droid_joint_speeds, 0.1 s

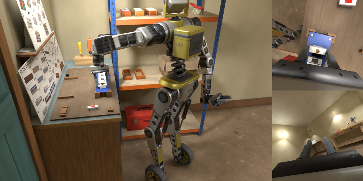R joints -21 21 -79 38 96 -102 28, -292 -202 781, -84 22 49, 12 97 -22, 40. L joints 39 94 -61 121 -95 81 -7, 258 416 921, -21 4 -98, 57 82 -8, 54. Torso joints 466. Base. Camera -746 1095 1504, 63 -62 -47, -70 -72 -1

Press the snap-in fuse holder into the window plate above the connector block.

[0.00, 0.00, 0.00, 0.00, 0.00, 0.00, 0.00, 0.63, 0.01, -0.02, 0.01, -0.04, 0.00, 0.02, -0.02, 0.60, 0.000, 0.000, 0.000, 0.00]
